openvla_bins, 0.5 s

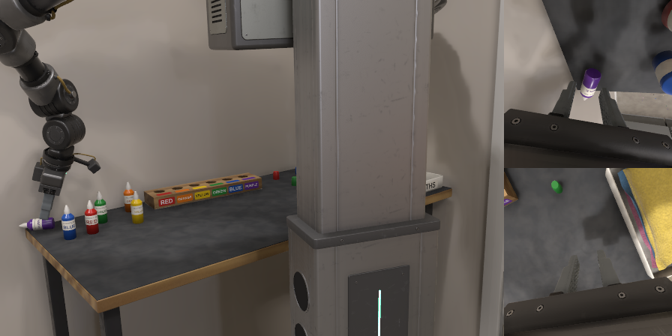R 219 -48 1450, -3 91 42, 93 -12 34, 30. L -495 100 1292, -33 88 35, 18 42 -89, 38. Base. Camera 425, -4 -97 -23

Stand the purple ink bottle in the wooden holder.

128 128 128 128 128 128 70 127 137 131 128 128 128 88 128 128 128
